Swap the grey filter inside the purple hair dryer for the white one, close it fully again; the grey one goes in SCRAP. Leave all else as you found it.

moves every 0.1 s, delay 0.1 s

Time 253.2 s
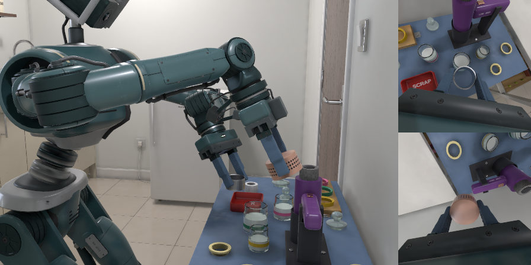C511 R539558436543589487527501596056e452520405 L522589501542583462433500426046e511551595

L488544507
L495538502
L499530500
L500521500
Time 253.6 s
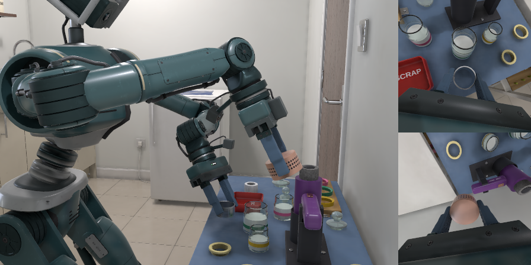C511 R539558436543589487527502596056e452520405 L519606502542583463433501426046e507560597

L500514500
hold
hold
L500502500500500501500
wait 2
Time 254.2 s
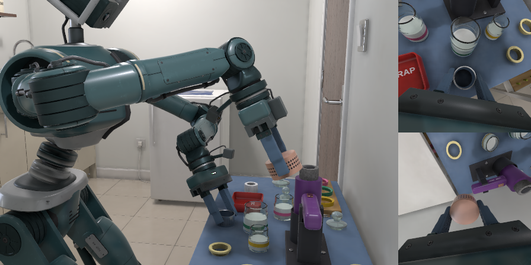C511 R539558436543589487527502596056e452520405 L519609502542583462433500426046e506561597

L500501500500500500510
L500500500
hold
L500497500
L500490500
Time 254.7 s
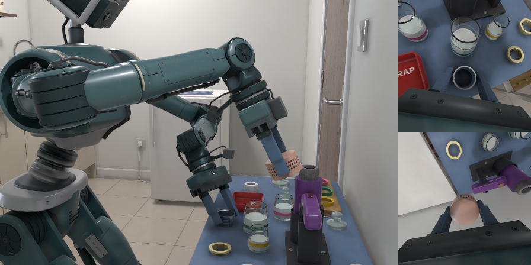C511 R539558436543589487527502596056e452520405 L519609502542583462433500426056e506561597

L500481501
L500472501
L502466500
L510459494
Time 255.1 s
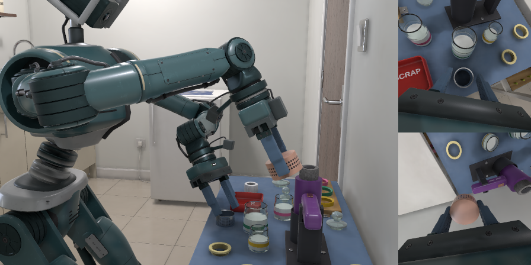C511 R539558436543589487527502596056e452520405 L519599503541583462433500426056e508556597

L519456488501500501500e512473485
L526456485502500501500e512470482
L529458483502500501500e510472481
R500500500 L531459482501500501500
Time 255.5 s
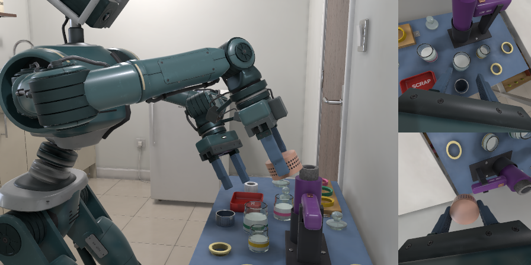C511 R539558436543589487527502596056e452520405 L528580497540584464433500426056e513544589

L532460481501500501500
L537466479
L542474476
L545486474500499500500
